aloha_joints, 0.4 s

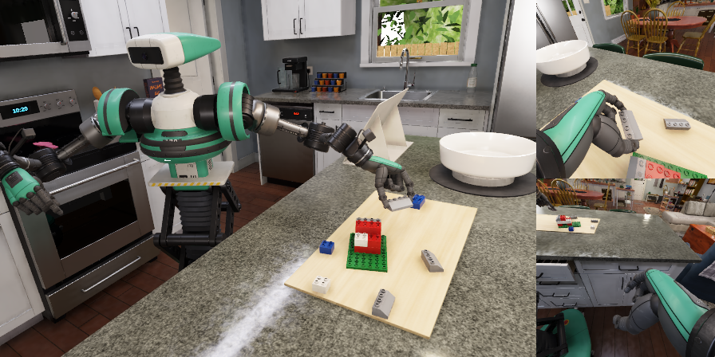R joints 32 55 -11 106 100 -87 -1, 422 -220 1077, -34 36 -87, 74 67 -2, 31, tips 15 15 124, 15 79 125, 7 44 74, -10 40 66, -21 39 60. L joints -38 55 55 113 24 -91 112, 310 680 1035, 45 22 -87, 43 -90 -1, 38, tips 15 -10 125, 16 -82 125, 6 -45 62, -10 -42 56, -22 -41 51. Torso joints 313. Base. Camera 1230 483 1468, -92 -14 -36, -13 99 -7
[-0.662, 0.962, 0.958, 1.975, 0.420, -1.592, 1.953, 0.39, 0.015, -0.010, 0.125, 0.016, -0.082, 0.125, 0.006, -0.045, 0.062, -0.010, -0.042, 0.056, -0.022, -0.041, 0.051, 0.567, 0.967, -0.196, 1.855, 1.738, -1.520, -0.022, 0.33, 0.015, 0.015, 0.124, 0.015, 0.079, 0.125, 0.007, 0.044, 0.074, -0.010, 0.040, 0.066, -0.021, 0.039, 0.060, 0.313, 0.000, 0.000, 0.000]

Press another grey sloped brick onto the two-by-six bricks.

[-0.683, 0.980, 0.942, 2.032, 0.527, -1.423, 1.798, 0.23, 0.019, -0.055, 0.112, 0.021, -0.034, 0.108, 0.006, -0.045, 0.063, -0.010, -0.042, 0.056, -0.021, -0.041, 0.051, 0.570, 0.967, -0.195, 1.856, 1.740, -1.522, -0.019, 0.33, 0.016, 0.015, 0.124, 0.015, 0.079, 0.125, 0.007, 0.044, 0.075, -0.010, 0.040, 0.067, -0.021, 0.038, 0.060, 0.312, 0.000, 0.000, 0.000]
